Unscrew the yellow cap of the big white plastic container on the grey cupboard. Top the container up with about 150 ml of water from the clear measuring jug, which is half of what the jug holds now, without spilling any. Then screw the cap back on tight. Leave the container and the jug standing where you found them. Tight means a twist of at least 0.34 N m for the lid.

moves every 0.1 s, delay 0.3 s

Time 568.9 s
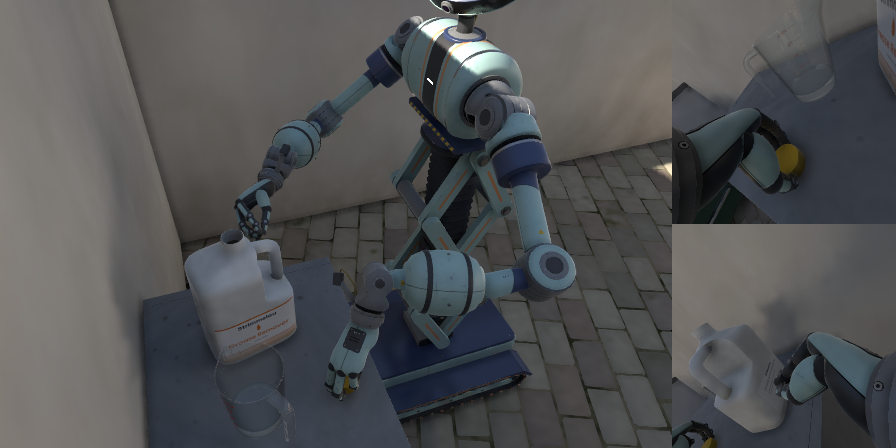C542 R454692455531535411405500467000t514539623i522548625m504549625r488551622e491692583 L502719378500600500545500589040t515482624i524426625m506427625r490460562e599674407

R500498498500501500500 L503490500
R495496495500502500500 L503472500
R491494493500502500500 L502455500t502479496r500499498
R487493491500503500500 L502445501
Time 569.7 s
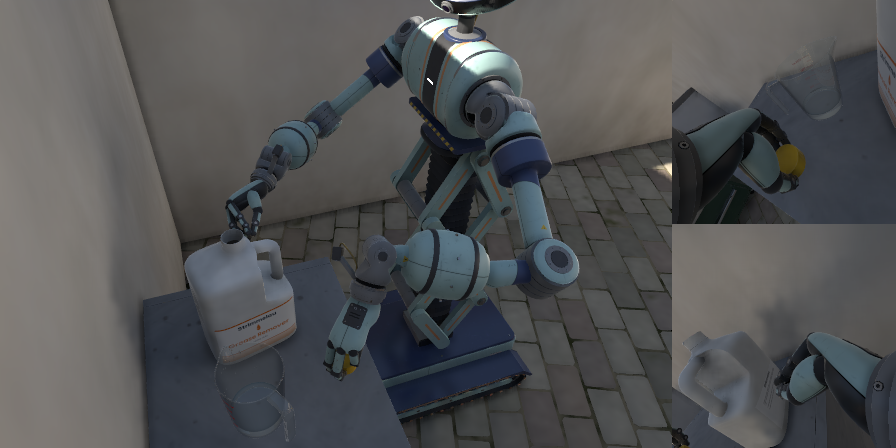C542 R447689451526534410404500472000t513539623i522548625m504549625r488551622e490689576 L501695379500600499545500589040t515482624i524426625m506428625r490458557e597667404

R487493490500504500500 L484450512500490500500
R490495493500503500500 L482466513500489500500e445492507
R493495495500502500500 L483476513500489500500e455486506
R495495495500502500500 L483479513500490501500e465471502
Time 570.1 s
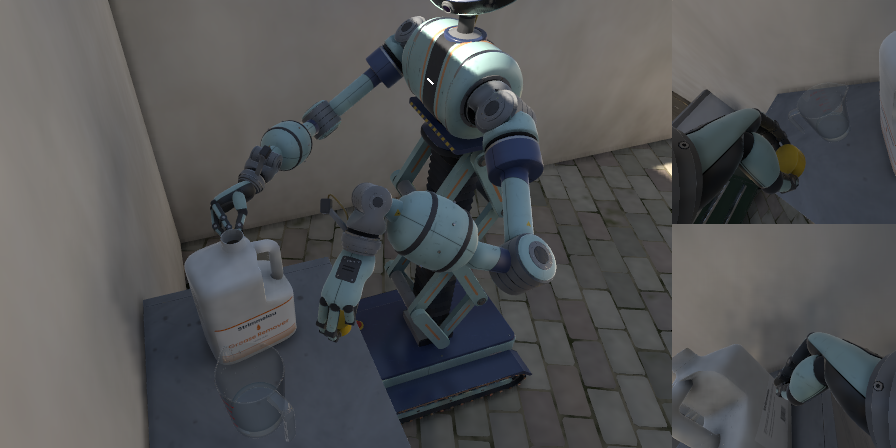C542 R439686445521534408402500478000t514539623i522548625m504549625r488551622e490685569 L497670382500600499536500593040t515482624i524426625m506428625r490457556e580663404

R496495495501502500500 L483480513500490501500e474459499
R497495495500502500500e495482487 L484482512500488501500e475455501
R497496495500502500500e494481488 L482484513501487501500e471457506
R495495495e495481486 L480484514501488501500e468459510
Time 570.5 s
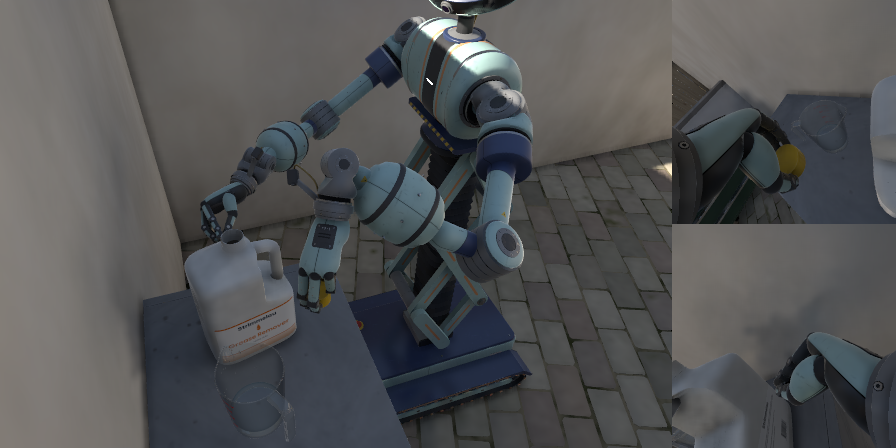C542 R434684443518535408402500481000t514539623i522548625m504549625r488551622e489682565 L488661388501600499521500598040t515482624i524426625m506428625r490457556e569651403

R495497494501502500500e496481485 L479484515500488501500e465461515
R497496492e497479482 L474481519500485501500e457456523
R499495489500502500500e498477479 L469476522500481500500e448452534
R500495488e500476478 L468473523500480500500e444455544
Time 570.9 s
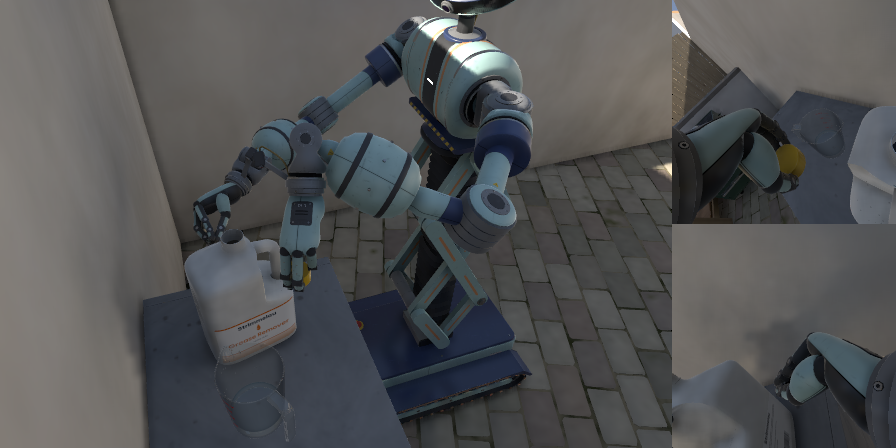C542 R430683440515535407401501484000t514539623i522548625m504549625r488551622e487677562 L478654394501600500502500600040t515482624i524426625m506428625r490457556e560633406

R503497489500501500500e501478478 L469475522499482501500e445464550
R506497489500501500500e503479479 L472478521499483501500e447474556
R508498490e503482481 L479483518500486501500e453485553
R509500493e503485484 L486488514500490501500e459495548
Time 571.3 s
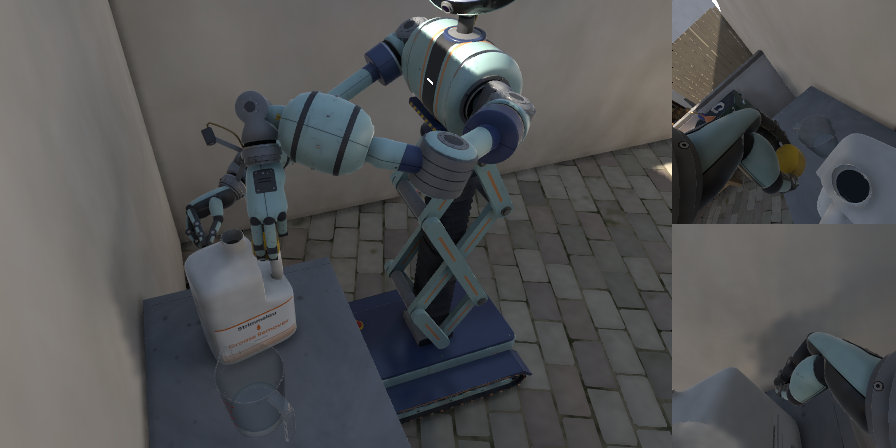C542 R428682434513534407401500486000t514539623i522548625m504549625r488551622e487670556 L464644403501600500474500597040t515482624i524426625m506428625r490457556e542613420

R510500495501500500500e504486486 L490491511499492501500e461502548
R511499495e504487486 L492495511499492500500
R511500495e505488485 L496506510500494500500
R511500495e505488485 L500516508500497500500
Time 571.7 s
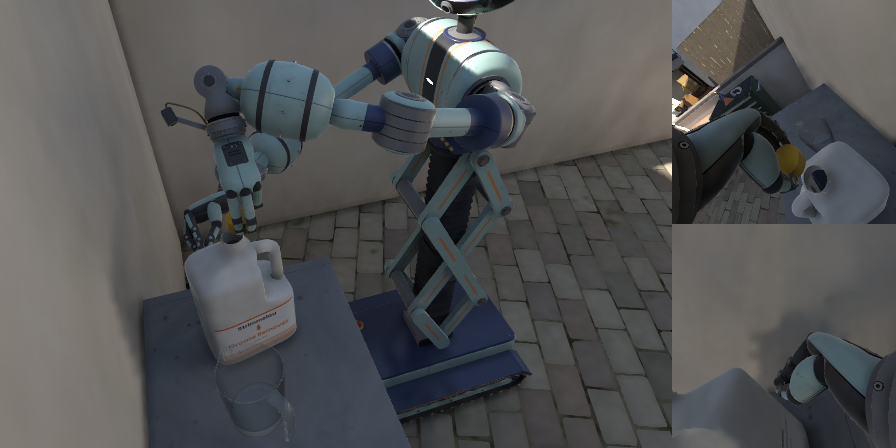C542 R429681430512534407401500487000t514539623i522548625m504549625r488551622e488666552 L455638409501600500457501590040t515482624i524426625m506428625r490457556e529607436

R511501497e504490488 L504514504
hold
hold
hold
